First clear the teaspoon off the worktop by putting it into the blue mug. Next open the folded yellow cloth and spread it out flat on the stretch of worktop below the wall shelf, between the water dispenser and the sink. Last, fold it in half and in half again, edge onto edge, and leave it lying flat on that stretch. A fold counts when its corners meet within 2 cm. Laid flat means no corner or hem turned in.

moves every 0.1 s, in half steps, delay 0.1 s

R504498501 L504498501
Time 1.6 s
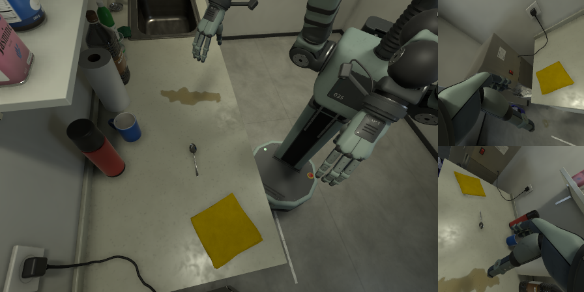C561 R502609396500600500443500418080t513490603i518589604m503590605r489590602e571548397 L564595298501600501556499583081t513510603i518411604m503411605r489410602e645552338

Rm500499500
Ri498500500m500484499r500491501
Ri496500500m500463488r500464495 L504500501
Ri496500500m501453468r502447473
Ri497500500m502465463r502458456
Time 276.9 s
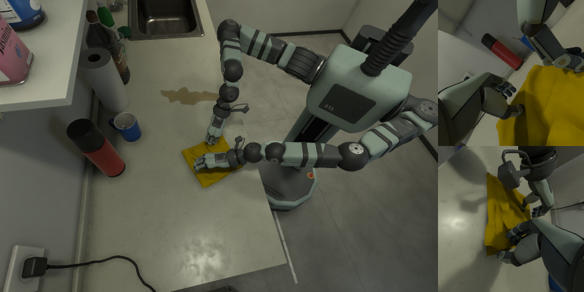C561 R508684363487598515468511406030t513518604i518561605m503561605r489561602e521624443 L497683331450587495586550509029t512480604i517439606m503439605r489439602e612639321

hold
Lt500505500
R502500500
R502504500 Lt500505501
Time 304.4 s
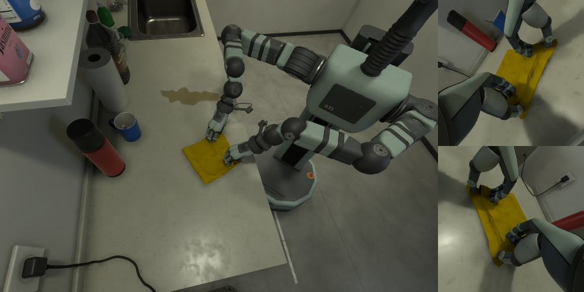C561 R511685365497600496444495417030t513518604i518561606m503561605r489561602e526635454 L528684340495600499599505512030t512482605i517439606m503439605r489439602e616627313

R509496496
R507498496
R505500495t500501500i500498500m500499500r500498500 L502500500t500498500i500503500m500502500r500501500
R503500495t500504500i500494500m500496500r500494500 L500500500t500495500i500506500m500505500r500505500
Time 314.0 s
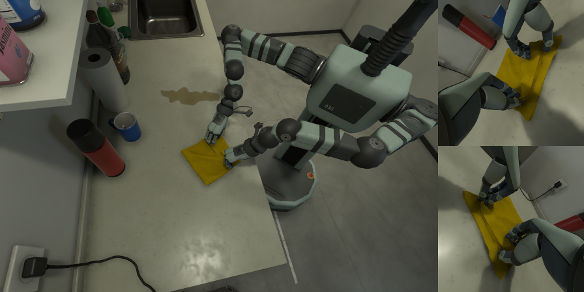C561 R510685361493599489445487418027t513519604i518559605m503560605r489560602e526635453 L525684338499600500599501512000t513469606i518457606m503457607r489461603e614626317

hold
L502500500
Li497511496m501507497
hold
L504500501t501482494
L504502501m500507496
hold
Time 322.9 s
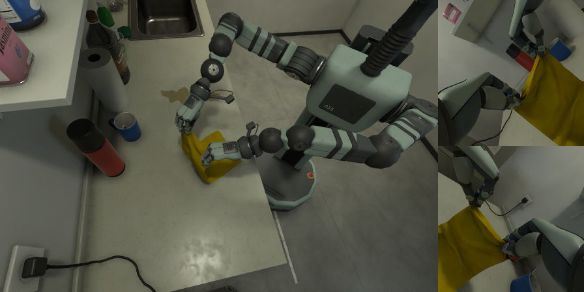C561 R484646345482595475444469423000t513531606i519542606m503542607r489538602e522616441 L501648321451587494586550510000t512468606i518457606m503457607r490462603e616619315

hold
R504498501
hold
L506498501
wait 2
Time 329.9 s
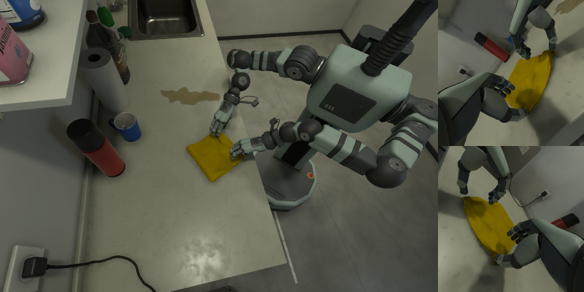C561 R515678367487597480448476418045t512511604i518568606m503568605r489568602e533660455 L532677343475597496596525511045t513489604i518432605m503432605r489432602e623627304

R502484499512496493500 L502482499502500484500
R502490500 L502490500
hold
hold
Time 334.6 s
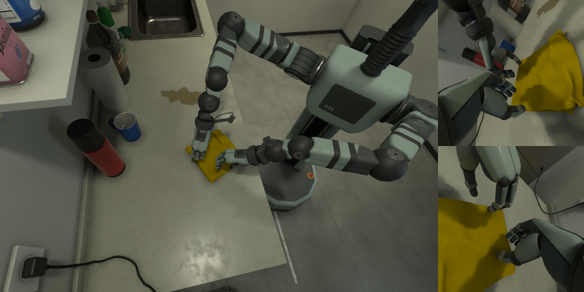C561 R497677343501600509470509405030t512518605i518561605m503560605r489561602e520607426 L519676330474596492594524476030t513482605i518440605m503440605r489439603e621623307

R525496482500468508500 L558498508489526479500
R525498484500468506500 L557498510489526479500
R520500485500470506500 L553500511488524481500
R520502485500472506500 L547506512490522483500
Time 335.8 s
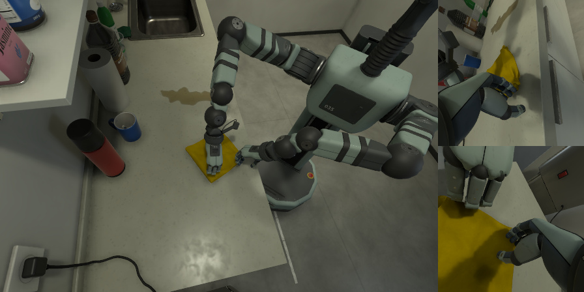C561 R507682332487599508512509401030t512518605i518561605m503560605r489561602e520606416 L540682335496598482583493445030t513482605i518440605m503440605r489439603e624615306

R502498500
hold
L502500500
hold
L502500500
hold
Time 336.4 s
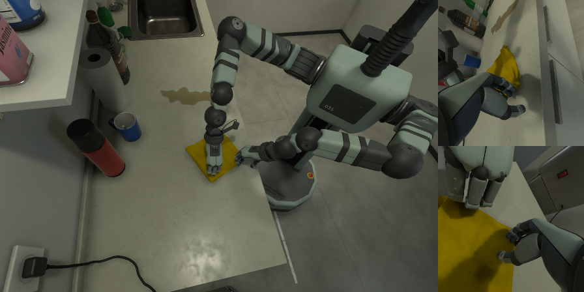C561 R507682332487599507512509401030t512518605i518561605m503560605r489561602e520606416 L540682335496598482583493445030t513482605i518440605m503440605r489439603e624615306

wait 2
R502502500 L502500500
R502508500 L504504501
R504510501502498500500 L504508501
R504510501 L502508500
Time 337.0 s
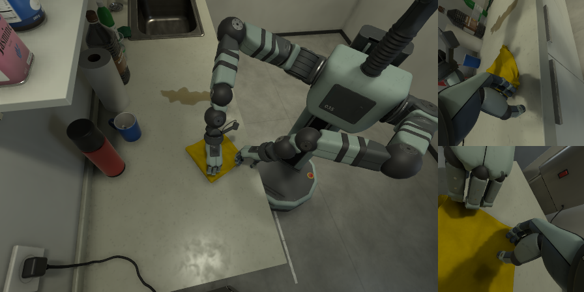C561 R507683332487599507512509401030t512518605i518561605m503560605r489561602e520606416 L540683335496598482583493445030t513482605i518440605m503440605r489439603e624616306

R502508500 L502506500
hold
hold
R503502503
L504500499
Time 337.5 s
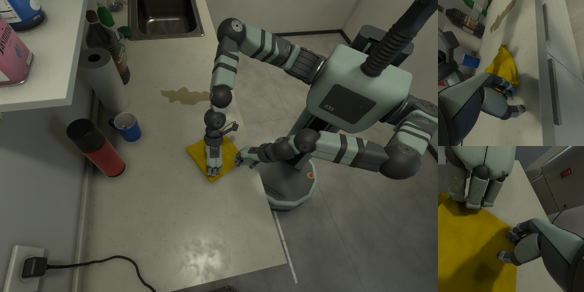C561 R507685332487599508513510401030t512518605i518561605m503560605r489561602e520606415 L540684335496598482583493445030t513482605i518440605m503440605r489439603e624616306

R502500500
L502500500
L502500500
hold
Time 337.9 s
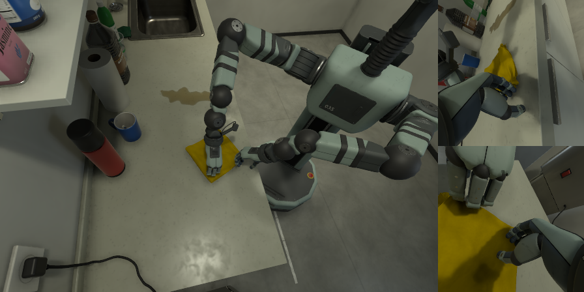C561 R507685332487599508513510401030t512518605i518560605m503560605r489561602e520606415 L540685335496598482583493445030t513482605i518440605m503440605r489439603e624617306

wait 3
R501502502i499500500 L502500500
hold
R504500501
L502500500i500499500
R502500500
R500500500i501501501
R498500500 L504502501
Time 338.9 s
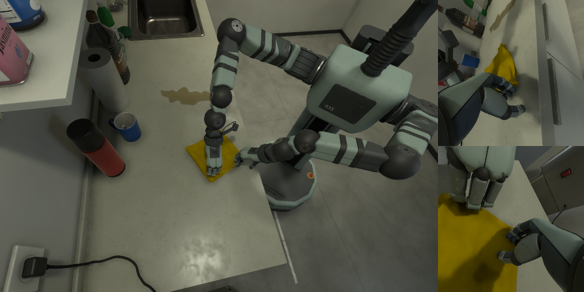C561 R507685332487599508513510401030t512518605i517560605m503560605r489561602e520606415 L539685335496598482583493445030t513482605i518440605m503440605r489439603e624617306

R496502499
R494502499 L502500499
R495500497
R495500497
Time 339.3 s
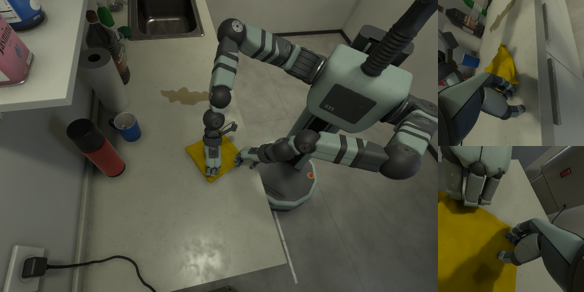C561 R506685332487599508513510401030t512518605i518560606m503560605r489561602e520607414 L540685335496598482583493445030t513482605i518440605m503440605r489439603e624617306

R495500497i500502500 Li500499501
R497500497 L504502501
R497500497
R496500499 L504502501
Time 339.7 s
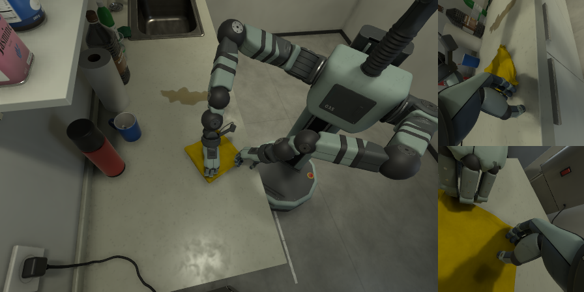C561 R504685331487599508513510401030t512518605i518560605m503560605r489561602e520606413 L540685335496598482583493445030t513482605i517440606m503440605r489439603e624617306

R496500499i500502500 L502500500
hold
Li500499500
Ri499502500
hold
L502498500
Ri500502500 L504494501
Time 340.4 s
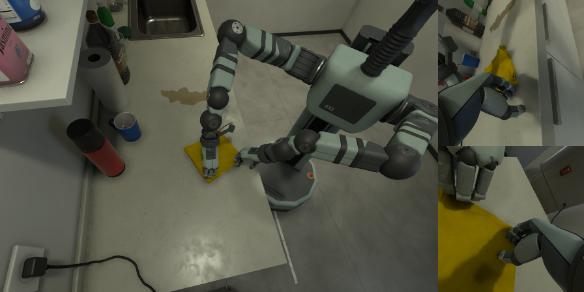C561 R503685331487599508513510401030t512518605i517561605m503560605r489561602e520607413 L540685335496598482583493445030t513482605i517439606m503440605r489439603e624617306

L504488499i500499499
L505480497i500500499
L506476493
L507476487i500501500
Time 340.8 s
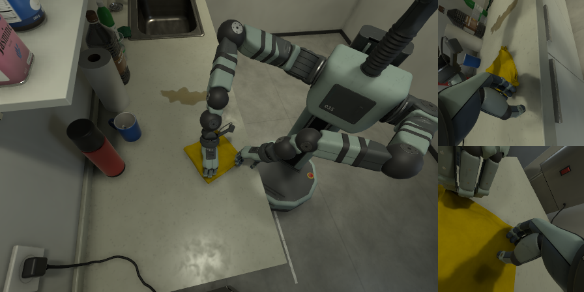C561 R503685331487599508513510401030t512518605i517561605m503560605r489561602e520607413 L540682334496598482583493445030t513482605i517439605m503440605r489439603e624615306

Ri500501501 L507480489
hold
hold
hold
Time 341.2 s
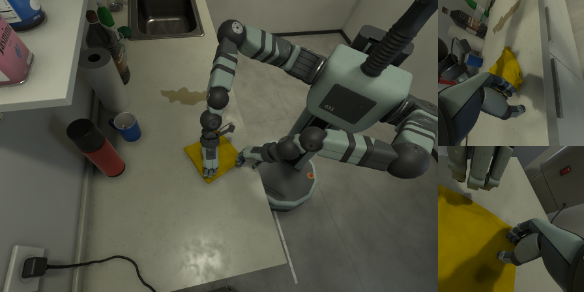C561 R503685331487599508513510401030t512518605i517561605m503560605r489561602e520606413 L541679332496598482583493445030t513482605i517440605m503440605r489439603e626613305

Ri501501500 L504502493500504502500t500503499i500496500m500496500r500496500
L506504485500506502500t500507499i500493500m500493500r500493500
L507504481501508502500t500510500i500490500m500490500r500490500
L506504483501508502500t500511500i500489500m500489500r501489500
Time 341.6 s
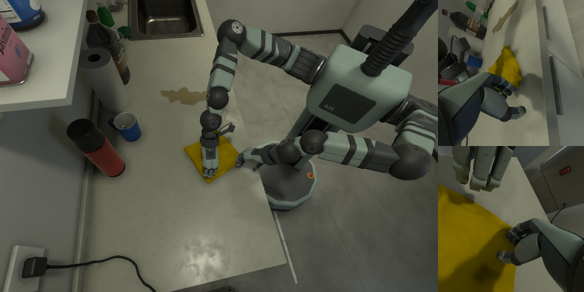C561 R503685331487599508513510401030t512518605i518561605m503560605r489561602e520606413 L541680331495598482581493442039t513487604i517435605m503435605r489434603e626613304

L505506489t500511500i500489500m500489500r501489499
L503506497t500508500i500492500m500492500r500492499
L501508502
L501508504r500498500
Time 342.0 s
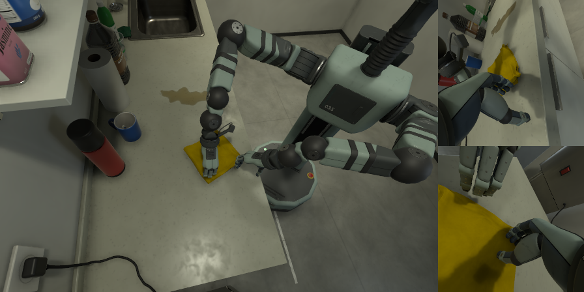C561 R503685331487599508513510401030t512518605i518561605m503560605r489561602e520607413 L541681328494598483580495440064t513499604i517422605m503422605r490422602e628614303

L501508502
L502506500
hold
Ri500501501
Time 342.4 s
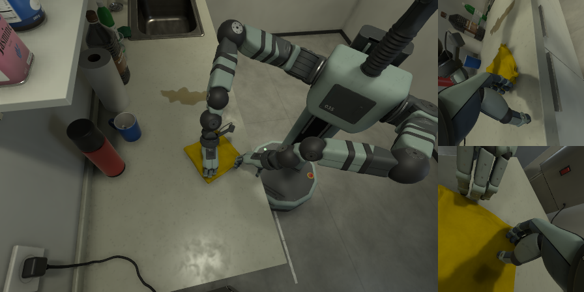C561 R503685331487599508513510401030t512518605i518561605m503560605r489561602e520607413 L541683329494598483580494440066t512500604i517421605m503422605r490421602e627616303

hold
Ri499501500
hold
L502500500
Ri500501500
L503502505
R502500500 L504502507
Ri501501500 L505506505
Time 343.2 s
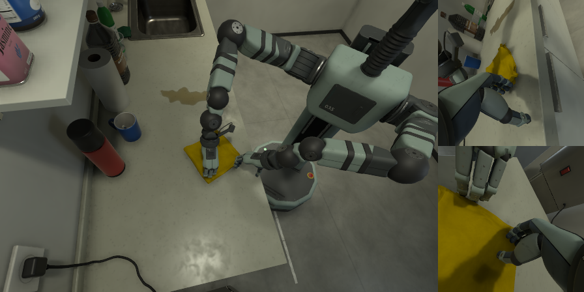C561 R503685331487599508513510401030t512518605i517561605m503560605r489561602e520607413 L541684329494598483580494440066t512500604i517421605m503422605r490421602e627616303

L504506501
L502504500
L502502500
hold
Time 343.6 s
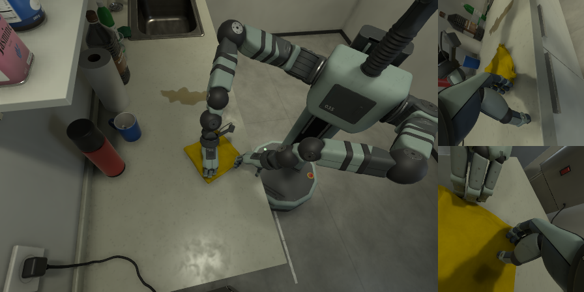C561 R503685331487599508513510401030t512518605i518561605m503560605r489561602e520607413 L541685330494598483580495440066t512500604i517421605m503422605r490421602e627616303

L504502499
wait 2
R502502500 L502500500
hold
R500500500i500501501
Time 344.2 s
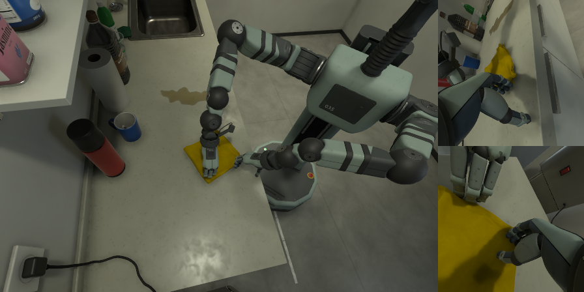C561 R503685331487599508513510401030t512518605i518561605m503560605r489561602e520607413 L541685330493598483580495440066t512500604i517421605m503422605r490421602e627617303

R498500500 Li501501501
R497500497
R495502497
R494500499
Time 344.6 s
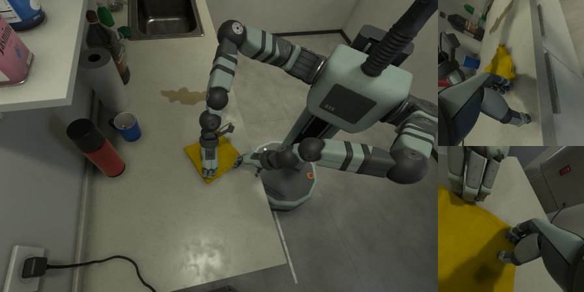C561 R503685330487599508513510401030t512518605i518560606m503560605r489561602e520607412 L541685330493598483580495440066t512500604i518421606m503422605r490421602e627617303

R494500499
R494500499
R495500497i499502500
hold
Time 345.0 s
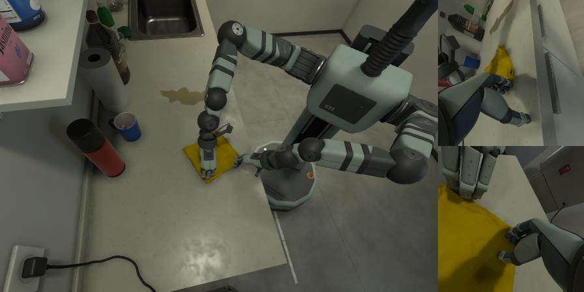C561 R501685330487599508513510401030t512518605i518560606m503560605r489561602e520607411 L541685330493598483580495440066t512500604i518421606m503422605r490421602e627617303

Ri499503500 Li500501499
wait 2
Ri500502500
R502498500 L504498499
R503482503 L502484499
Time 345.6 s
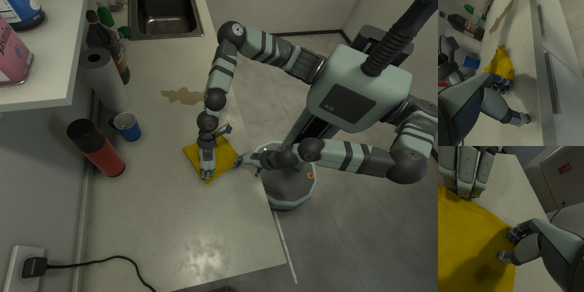C561 R501685330487599508513510401030t512518605i517561605m503560605r489561602e520607411 L541685330493598483580495440066t512500604i517421605m503422605r490421602e627617303

R506468510500502500500i501502500 L500468500t500497500i501505500m500502500r500502500
R510466533500508502500i501500500 L490466506502494500500t500494500i500507500m500506500r500506500
R514474559500516502500i500498500 L483476512502486499500t500491500i500510500m500509500r500509500
R516482576500520502500 L475486516502484499500t500489500i500510500m500510500r500510500
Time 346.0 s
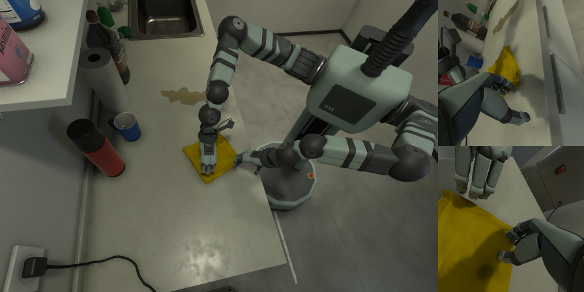C561 R502680334486599509509510401031t512518605i518562605m503560605r489561602e520605415 L539680330494598483582495442057t513496604i518427605m503425605r490425602e626614304

R515486586500522502500 L469490517502482499500t500489500i500506500m500511500r500511500
R517488589500522502500 L467492516504482499500t500494500i500505500m500505500r500505500
R517490587500522500500e507556588 L467492514504482499500t500497500i500504500m500505500r500505500
R520490585500522500500e507582580 L469492515504482499500t500497500i500504500m500503500r500504500
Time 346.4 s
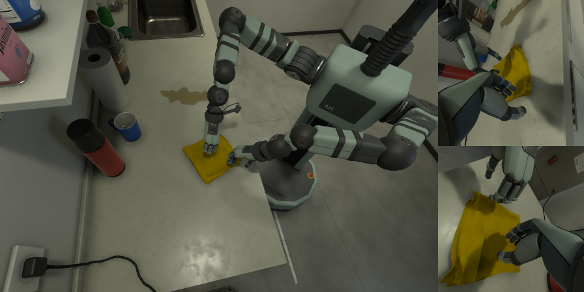C561 R505677352487599510493509401030t512518605i517560605m503560605r489561602e522609434 L532678334498599485588495453037t513485604i518436605m503436605r490435602e621614311

R520488583500520502500e509598570 L469492515504482499500t500499500i500500501m500501500
R516490576501518502500 L471492515502482499500t500495499i500502500m500501500
R512492565502518500500 L477494511502486499500t500498500i500501500m500501500
R509494539 L488496505500492500500t500498500i500502500
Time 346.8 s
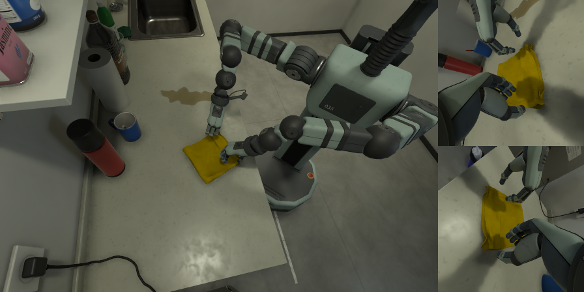C561 R509676367488599511480508402030t512518605i517560605m503560605r489561602e524628450 L526677337501599488593495464032t513483604i518438605m503438605r490439602e615614319

R505496514 Lt500494499i500504499m500503499
Lt500501500i500500501m500501500
Li500499500
Lt500503501m500499501
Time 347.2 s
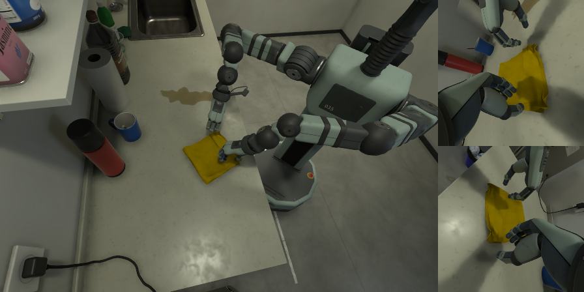C561 R509675372489599512476509403030t512518605i517560605m503560605r489561602e525633452 L524677337502599488594494468025t513479604i518441605m503440605r490439602e613615322

hold
L503498505
L505498503
R504498501
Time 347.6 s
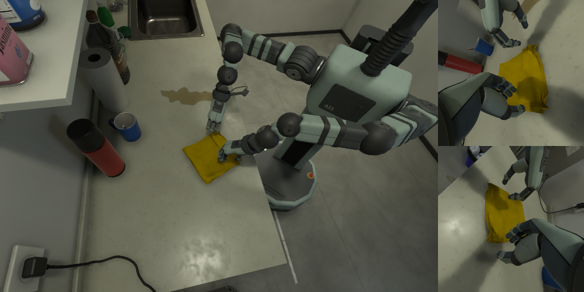C561 R509675372489599512476509403030t512518605i517560605m503560605r489561602e525633452 L524677338502599488594494468030t513482605i518440605m503439606r490439602e613615322

hold
hold
hold
R504500499500504500500 L486498507505492512500t500496500i500502500m500504500r500503500
R507504496500508498500 L468498511510484525500t500494500i500504500m500506500r500505500
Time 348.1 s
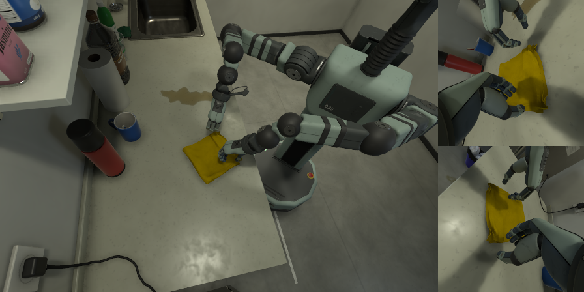C561 R509675372489599512476509403030t512518605i517560605m503560605r489561602e525633452 L524677338502599488594494468030t513482605i518440605m503439606r490439602e613615322

R508506492500508498500 L462498511513482532500m500506500r500505500
R510506492501508496500 L463498509511482532500t500496500i500504501r500504500
R510504494501508496500 L462498511511482530500t500499499i500499500
R507504496500508498500 L462498513511482530500t500494498i500503499m500502499e497544495
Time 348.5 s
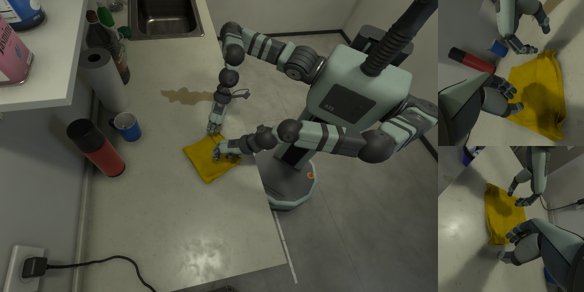C561 R511677371491599513471510405030t512518605i517560605m503560605r489561602e524630451 L516676340483598494597516480019t513476605i518444605m503446606r490444602e614620318

R507504496500508498500 L462498513511482532500t500499500i500503500m500500499e497548497
R507506496501508496500 L464500512511482532500e495542503
R507506496501508496500 L471506509510484527500t500502501m500499500
R507508496500506498500 L480512507507488520500
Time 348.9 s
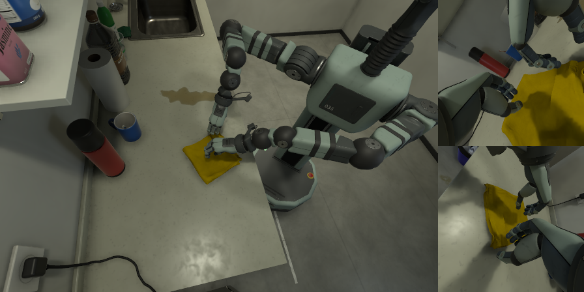C561 R512678370494599514465511407030t512518605i517560605m503560605r489561602e524627450 L506676342462592499592538495015t513474604i518446606m503446605r490445602e613628317

R509514498 L488518505505492512500
R508518502 L497524503
R507516506 L502520500500500502500
R506512508 L504512501
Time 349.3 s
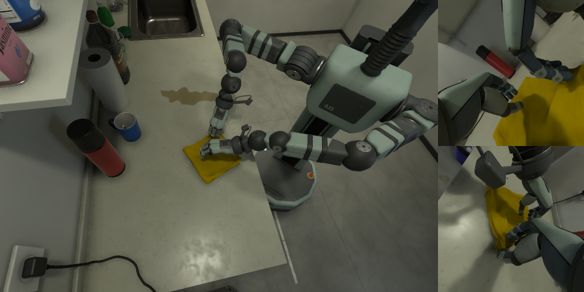C561 R513681369496599514463512408030t512518605i517560605m503560605r489561602e524627449 L502680343453588500588547502016t513475604i518447606m503446605r490445602e612634319

R506510508 L504506501
R506508508 L504502501
hold
hold
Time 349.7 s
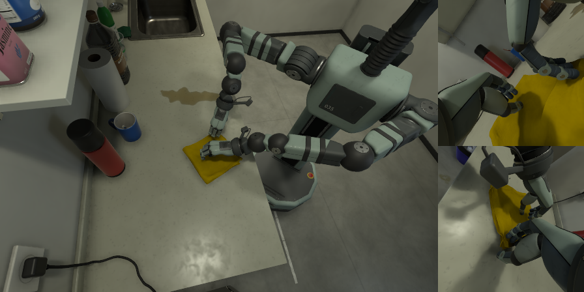C561 R513684371496599514463512408030t512518605i517560605m503560605r489561602e524630451 L502682344453588499588547502016t513475604i518447606m503446605r490445602e612635319

hold
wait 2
L502498499
hold
hold
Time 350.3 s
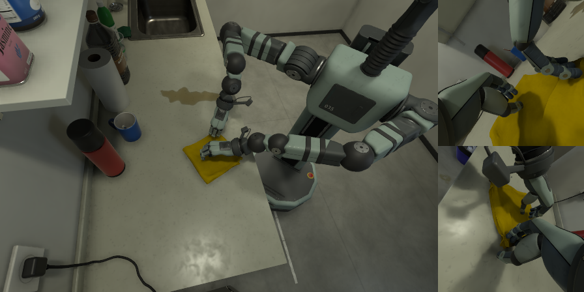C561 R513684371496599514463512408030t512518605i517560605m503560605r489561602e524631451 L502682343453588499588547502016t513475604i518447606m503446605r490445602e612635319

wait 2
R504500501
L502500500
R502500500
R502500500 L502502500
hold
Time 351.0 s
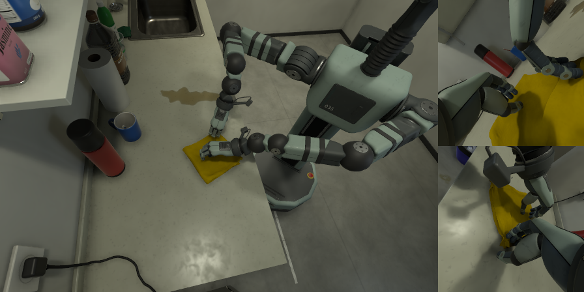C561 R513684371496599514463512408030t512518605i517560605m503560605r489561602e524631451 L502683343453588499588547502016t513475604i518447606m503446605r490445602e612635319

R503500503
R504500507 L502500500
R506500510i501501500
R508498510
